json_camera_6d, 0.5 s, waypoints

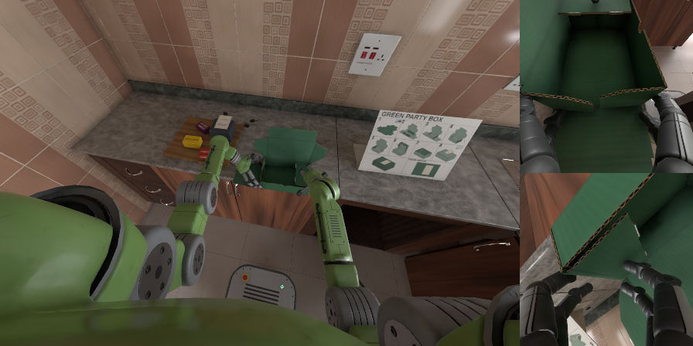R 236 12 808, 11 -20 97, -64 -76 -8, 54, tips 18 -39 146, 18 32 146, -18 29 147, -18 -29 147. L 6 12 870, 71 50 49, -22 82 -53, 126, tips 18 69 148, 18 -101 131, -18 -71 146, -18 59 146. Base. Head 12 56. Camera 1636, 0 -56 -83
{"right": {"position": [0.236, 0.012, 0.808], "rotation": [-0.756, 0.619, 0.212, -0.645, -0.760, -0.079], "gripper": 0.054, "thumb": [0.018, -0.039, 0.146], "index": [0.018, 0.032, 0.146], "middle": [-0.018, 0.029, 0.147], "ring": [-0.018, -0.029, 0.147]}, "left": {"position": [0.006, 0.012, 0.870], "rotation": [0.666, -0.272, -0.695, -0.217, 0.821, -0.529], "gripper": 0.126, "thumb": [0.018, 0.069, 0.148], "index": [0.018, -0.101, 0.131], "middle": [-0.018, -0.071, 0.146], "ring": [-0.018, 0.059, 0.146]}, "base": [0.000, 0.000, 0.000], "head": [0.211, 0.979]}

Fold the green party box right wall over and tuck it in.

{"right": {"position": [0.231, 0.011, 0.821], "rotation": [-0.434, 0.875, 0.214, -0.894, -0.447, 0.019], "gripper": 0.039, "thumb": [0.018, -0.029, 0.146], "index": [0.018, 0.025, 0.145], "middle": [-0.018, 0.025, 0.145], "ring": [-0.018, -0.025, 0.145]}, "left": {"position": [0.006, 0.021, 0.876], "rotation": [0.674, -0.274, -0.686, -0.228, 0.807, -0.546], "gripper": 0.126, "thumb": [0.018, 0.067, 0.149], "index": [0.018, -0.092, 0.137], "middle": [-0.018, -0.066, 0.148], "ring": [-0.018, 0.057, 0.146]}, "base": [0.000, 0.000, 0.000], "head": [0.208, 0.979]}
